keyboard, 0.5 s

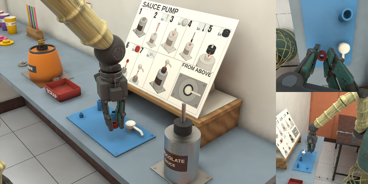R -83 527 857, 0 100 1, 94 -1 34, 21. Camera 599, -1 45 89, 100 2 0

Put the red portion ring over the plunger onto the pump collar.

> d49 r87 s42 x2
